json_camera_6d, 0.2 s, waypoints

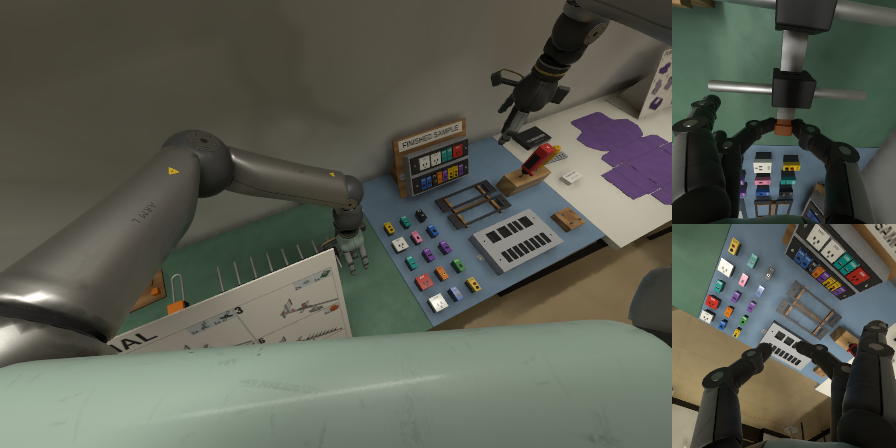R 437 -235 647, 0 52 86, 45 -77 46, 27, tips 0 -23 145, 23 93 137, 0 21 146, -23 102 129. L 40 78 814, 5 43 90, -43 -80 41, 13, tips 0 16 144, 23 -77 145, 0 -15 146, -23 -78 145. Base. Camera 847, 0 -52 -86
{"right": {"position": [0.437, -0.235, 0.647], "rotation": [-0.894, -0.381, 0.235, 0.447, -0.766, 0.461], "gripper": 0.027, "thumb": [0.000, -0.023, 0.145], "index": [0.023, 0.093, 0.137], "middle": [0.000, 0.021, 0.146], "ring": [-0.023, 0.102, 0.129]}, "left": {"position": [0.040, 0.078, 0.814], "rotation": [-0.902, 0.406, -0.149, -0.430, -0.804, 0.411], "gripper": 0.013, "thumb": [0.000, 0.016, 0.144], "index": [0.023, -0.077, 0.145], "middle": [0.000, -0.015, 0.146], "ring": [-0.023, -0.078, 0.145]}, "base": [0.000, 0.000, 0.000]}

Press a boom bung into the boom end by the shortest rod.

{"right": {"position": [0.436, -0.235, 0.647], "rotation": [-0.894, -0.380, 0.236, 0.447, -0.767, 0.460], "gripper": 0.027, "thumb": [0.000, -0.023, 0.145], "index": [0.023, 0.097, 0.133], "middle": [0.000, 0.021, 0.147], "ring": [-0.023, 0.102, 0.129]}, "left": {"position": [0.038, 0.079, 0.812], "rotation": [-0.901, 0.405, -0.154, -0.431, -0.803, 0.412], "gripper": 0.000, "thumb": [0.000, -0.017, 0.124], "index": [0.023, -0.078, 0.146], "middle": [0.000, 0.033, 0.110], "ring": [-0.023, -0.077, 0.145]}, "base": [0.000, 0.000, 0.000]}
